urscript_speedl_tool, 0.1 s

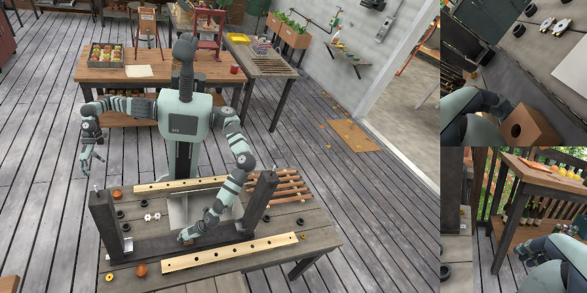R -473 948 770, 45 87 -21, -41 0 -91, 81, tips 13 -10 103, 18 89 104, 3 90 105, -11 90 102. L 7 1124 528, -1 100 3, 96 0 27, 41, tips 13 -11 105, 20 -64 105, 5 -64 105, -9 -36 47. Base. Camera 1814, 10 68 73, 99 -15 0

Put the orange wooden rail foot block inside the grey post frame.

speedl(in_tool([0.000, 0.000, 0.000, 0.00, 0.00, 0.00]), a=5) # right
rq_move(0) # right
set_thumb([0.000, 0.000, 0.000]) # right
set_index([0.000, 0.000, 0.000]) # right
set_middle([0.000, 0.000, 0.000]) # right
set_ring([0.000, 0.000, 0.000]) # right
speedl(in_tool([0.005, 0.001, 0.002, 0.00, 0.00, 0.00]), a=5) # left
rq_move(174) # left
set_thumb([0.005, -0.010, 0.000]) # left
set_index([-0.001, 0.016, -0.001]) # left
set_middle([0.000, 0.000, 0.000]) # left
set_ring([0.000, 0.000, 0.000]) # left
set_base([0.000, 0.000, 0.00])
